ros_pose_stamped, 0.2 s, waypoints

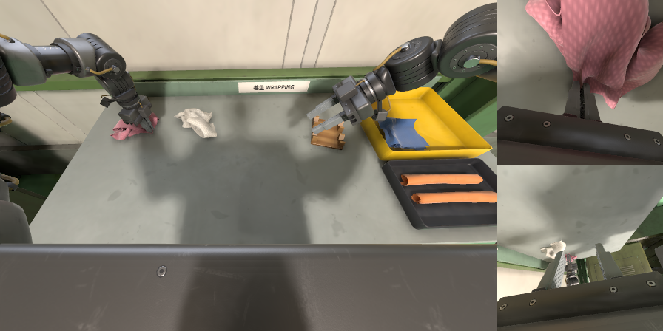R 466 -184 188, -3 71 -70, -100 -3 1, 49. L 611 409 14, 1 0 -100, 98 -19 1, 3. Base. Head 0 58. Camera 118 -1 514, 53 0 -85, 0 -100 0
right_pose: {position: {x: 0.4659, y: -0.1836, z: 0.1881}, orientation: {x: -0.661, y: 0.644, z: 0.279, w: 0.266}}
right_gripper: {position: 0.0490}
left_pose: {position: {x: 0.6114, y: 0.4093, z: 0.0137}, orientation: {x: 0.771, y: 0.637, z: 0.003, w: 0.003}}
left_gripper: {position: 0.0034}
base: {forward: 0.0000, left: 0.0000, turn_left: 0.000}
head: {pan: 0.001, tilt: 1.012}

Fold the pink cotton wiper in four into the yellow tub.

right_pose: {position: {x: 0.4666, y: -0.1833, z: 0.1879}, orientation: {x: -0.661, y: 0.644, z: 0.279, w: 0.265}}
left_pose: {position: {x: 0.6106, y: 0.4103, z: 0.0096}, orientation: {x: 0.771, y: 0.637, z: 0.002, w: 0.002}}
left_gripper: {position: 0.0094}
base: {forward: -0.0002, left: 0.0000, turn_left: 0.000}
